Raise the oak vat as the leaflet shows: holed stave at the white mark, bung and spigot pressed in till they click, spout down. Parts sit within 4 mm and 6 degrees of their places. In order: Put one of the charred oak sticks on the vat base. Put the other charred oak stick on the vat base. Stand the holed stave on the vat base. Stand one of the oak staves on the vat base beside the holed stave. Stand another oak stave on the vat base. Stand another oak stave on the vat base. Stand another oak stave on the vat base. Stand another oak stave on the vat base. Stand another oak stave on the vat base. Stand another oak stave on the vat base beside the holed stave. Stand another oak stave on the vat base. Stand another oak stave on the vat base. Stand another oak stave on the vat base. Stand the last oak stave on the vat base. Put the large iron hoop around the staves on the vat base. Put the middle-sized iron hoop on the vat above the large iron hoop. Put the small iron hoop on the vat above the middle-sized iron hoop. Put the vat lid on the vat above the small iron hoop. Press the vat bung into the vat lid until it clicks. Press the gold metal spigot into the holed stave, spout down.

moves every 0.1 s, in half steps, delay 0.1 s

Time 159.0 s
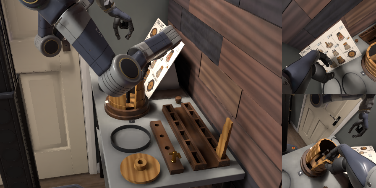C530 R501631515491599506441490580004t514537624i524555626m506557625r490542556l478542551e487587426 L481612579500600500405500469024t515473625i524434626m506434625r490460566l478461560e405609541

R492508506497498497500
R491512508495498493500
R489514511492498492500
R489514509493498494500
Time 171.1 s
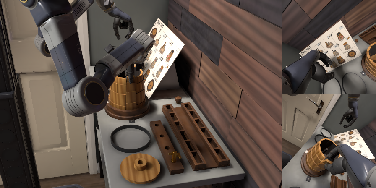C530 R492631510497600509485491598004t515536624i523555626m506557625r490543556l478542551e466596413 L481612579500600500405500469024t515473625i524434626m506434625r490460566l478461560e406609541

R497504503497500499500
R495508509495500498500
R495512513492500497500
R495514513490500498500
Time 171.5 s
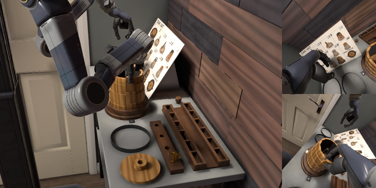C530 R492632511498600507485493599004t515536624i523555625m506557625r490543556l478542551e467597414 L481612579500600500405500469024t515473625i524434626m506434625r490460566l478461560e406609541

R494512511493500499500
R495510509495500498500t503513496i498492497m500494498
R496506506t501504499i500497499m500498499
Rt500499500i500501500m500501500
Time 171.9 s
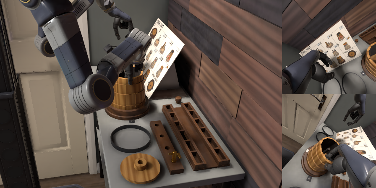C530 R491635513499600501485499599005t515536624i523555626m506557625r490543556l478542551e470596417 L481612579500600500405500469024t515473625i524434626m506434625r490460566l478461560e406609541

R497498499500500500500t500498500i500502500m500502500
Rt500497500i500503500m500504500
Rt500497500i500504500m500504500
Rt500498500i500504500m500502500r500499501l500500501
